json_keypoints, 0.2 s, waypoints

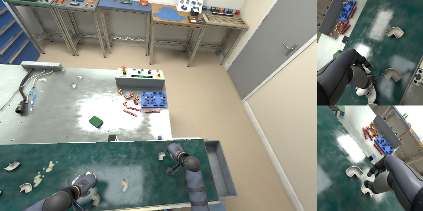R 682 -384 195, 2 0 -100, 92 40 2, 3, tips 15 34 124, 16 59 125, 7 44 71, -9 40 64, -22 40 57. L 519 30 197, -18 13 -97, -84 49 22, 5, tips 15 -32 124, 16 -61 125, 6 -44 72, -10 -40 64, -22 -40 57. Base. Camera 492 -205 1011, 55 -13 -83, -4 -99 13
{"right": {"points": [679.7, -384.3, 314.6, 671.4, -388.3, 194.4, 692.4, -379.1, 194.9], "thumb": [14.7, 33.6, 124.1], "index": [15.7, 59.4, 124.9], "middle": [6.6, 43.8, 70.7], "ring": [-9.4, 40.1, 63.7], "little": [-21.6, 40.2, 57.0]}, "left": {"points": [540.9, 13.9, 314.1, 508.4, 35.7, 199.9, 529.7, 23.5, 194.3], "thumb": [15.2, -32.1, 124.2], "index": [15.8, -60.6, 125.2], "middle": [6.4, -43.8, 72.3], "ring": [-10.2, -40.2, 63.6], "little": [-21.7, -40.2, 56.9]}, "base": [0.0, 0.0, 0.000]}

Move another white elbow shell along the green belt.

{"right": {"points": [648.8, -335.4, 322.3, 642.9, -338.4, 201.9, 662.8, -325.3, 203.0], "thumb": [14.8, 33.2, 124.2], "index": [14.9, 60.8, 124.8], "middle": [6.6, 43.8, 72.3], "ring": [-10.4, 40.1, 65.7], "little": [-21.6, 40.1, 58.6]}, "left": {"points": [569.5, 69.3, 322.0, 535.6, 88.1, 207.7, 557.0, 77.3, 202.2], "thumb": [15.2, -33.1, 124.2], "index": [15.8, -61.6, 124.9], "middle": [6.4, -43.8, 74.3], "ring": [-10.3, -40.0, 65.6], "little": [-21.7, -40.2, 58.5]}}
